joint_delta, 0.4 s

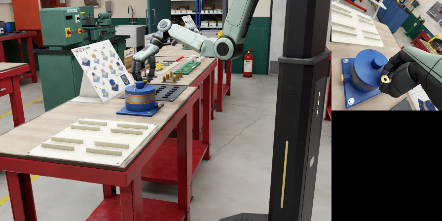R joints 3 11 97 36 -90 -62, 570 107 126, 2 4 -100, 43 90 5, 21, tips 20 35 149, 31 75 150, 8 76 150, -13 51 68. Torso joints 813. Base. Camera -507 1352 490, 58 -76 -30, -80 -60 -2

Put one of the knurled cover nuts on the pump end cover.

R497488509488523528486t502520494i499490497m500490496r500499500 B500500500
